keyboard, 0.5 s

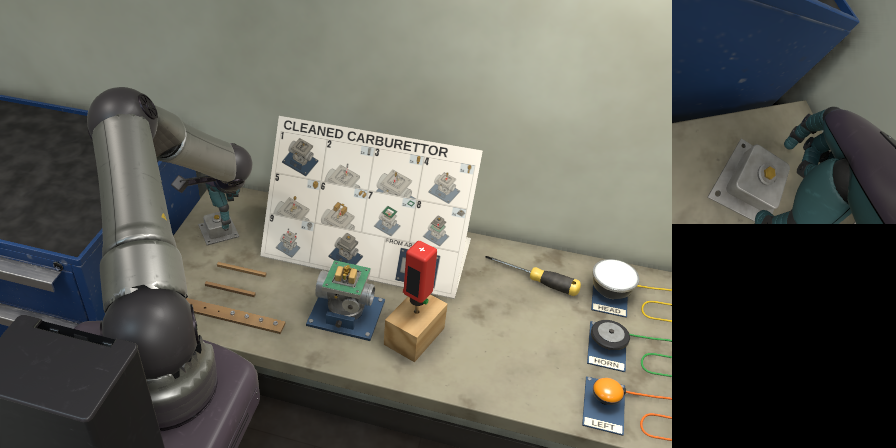R -258 1048 1257, 0 100 1, -37 -1 93, 46, tips 16 5 123, 15 89 123, 6 43 74, -10 40 66, -21 39 60. Base. Camera 1097, 0 65 76, 100 0 0

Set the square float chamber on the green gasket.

> a3 f24 w1 x7 thumb 0 4 -7 index 0 -4 -6
